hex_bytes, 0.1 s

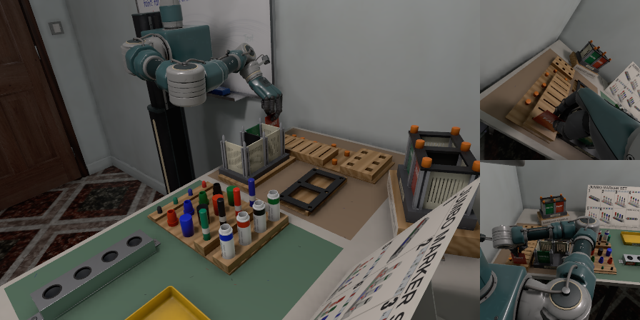R 81 382 1041, 1 100 0, 73 -1 -69, 0, tips 15 39 124, 24 54 125, 7 54 125, -10 40 64, -21 39 58. Base. Camera 490, -4 46 89, 100 8 0

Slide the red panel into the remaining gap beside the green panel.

7FE805707800800800FFF8008008008008008008008008008008017EA800800800800800800
